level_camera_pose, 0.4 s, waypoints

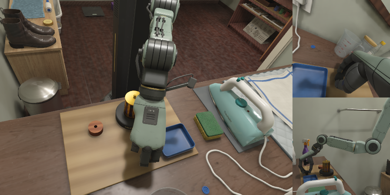R 79 481 233, 0 100 1, -8 1 -100, 23, tips 20 34 149, 31 76 151, 8 75 150, -13 52 67. Camera 532, 11 74 66, 99 -15 0
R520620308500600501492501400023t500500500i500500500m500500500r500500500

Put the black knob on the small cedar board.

R520623308500600501492501400008t501506499i499496498m500498499
